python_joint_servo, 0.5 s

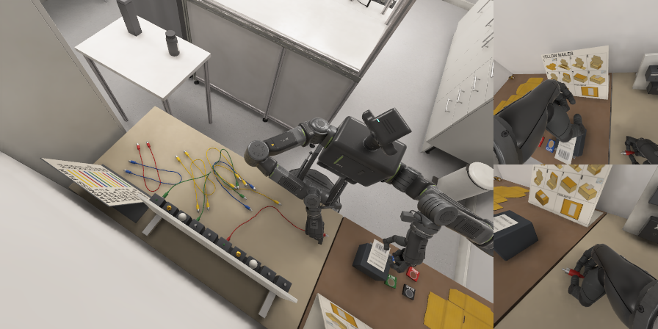R joints 103 35 -101 125 -130 47 -80, 425 45 31, -16 50 -85, 95 31 0, 0, tips 17 35 106, 18 57 108, 7 43 65, -9 41 57, -21 41 53. L joints 141 45 -85 109 -91 104 -79, 468 179 321, 16 -23 -96, -82 -57 0, 12, tips 17 -28 106, 17 -66 108, 7 -43 74, -10 -40 66, -22 -39 59. Torso joints 174. Base. Camera 812 -245 1105, -42 -16 -89, -53 85 9
right.servo_j([1.804, 0.616, -1.756, 2.186, -2.273, 0.822, -1.388])
right.gripper.move(0.000)
right.move_thumb(0.017, 0.035, 0.106)
right.move_index(0.018, 0.057, 0.108)
right.move_middle(0.007, 0.043, 0.065)
right.move_ring(-0.009, 0.041, 0.057)
right.move_little(-0.021, 0.041, 0.053)
left.servo_j([2.462, 0.778, -1.481, 1.902, -1.584, 1.812, -1.378])
left.gripper.move(0.012)
left.move_thumb(0.017, -0.028, 0.106)
left.move_index(0.017, -0.066, 0.108)
left.move_middle(0.007, -0.043, 0.074)
left.move_ring(-0.010, -0.040, 0.066)
left.move_little(-0.022, -0.039, 0.059)
torso.move(0.174)
base.move(0.000, 0.000, 0.000)

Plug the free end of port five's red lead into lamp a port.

right.servo_j([1.818, 0.632, -1.735, 2.204, -2.275, 0.895, -1.320])
right.move_thumb(0.020, 0.052, 0.095)
right.move_index(0.022, 0.039, 0.096)
right.move_middle(0.007, 0.045, 0.062)
right.move_ring(-0.010, 0.044, 0.055)
right.move_little(-0.021, 0.042, 0.051)
left.move_little(-0.021, -0.039, 0.059)
